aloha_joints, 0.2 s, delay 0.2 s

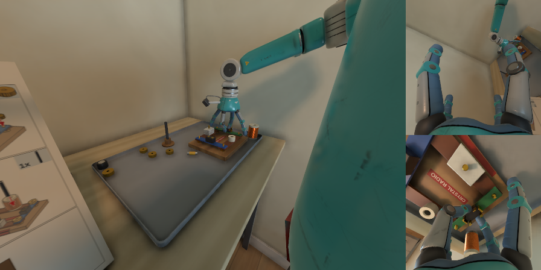R joints 36 94 -53 100 -88 69 -74, 379 -535 51, 1 0 -100, 1 -100 0, 16, tips 0 -14 123, 77 0 121, 0 15 123, -77 0 121. L joints 62 39 -28 139 -121 50 -73, 339 -20 424, 28 -96 -7, -92 -25 -29, 126, tips 0 73 123, 73 0 123, 0 -73 123, -73 0 123. Torso joints 423. Base. Head -51 24. Camera 134 -72 250, 57 -71 -41, -78 -62 0
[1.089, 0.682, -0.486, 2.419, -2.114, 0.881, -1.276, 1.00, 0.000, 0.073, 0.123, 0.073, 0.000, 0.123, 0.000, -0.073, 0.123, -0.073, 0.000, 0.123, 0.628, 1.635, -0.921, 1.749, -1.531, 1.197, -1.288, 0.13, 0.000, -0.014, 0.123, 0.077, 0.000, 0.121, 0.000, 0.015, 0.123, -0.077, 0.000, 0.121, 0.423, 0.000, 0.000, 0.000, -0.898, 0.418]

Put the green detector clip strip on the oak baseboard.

[1.090, 0.681, -0.487, 2.417, -2.114, 0.880, -1.276, 1.00, 0.000, 0.073, 0.123, 0.073, 0.000, 0.123, 0.000, -0.073, 0.123, -0.073, 0.000, 0.123, 0.623, 1.624, -0.925, 1.739, -1.538, 1.190, -1.291, 0.01, 0.000, -0.008, 0.120, 0.079, 0.000, 0.120, 0.000, 0.007, 0.119, -0.079, 0.000, 0.120, 0.423, 0.000, 0.000, 0.000, -0.896, 0.416]
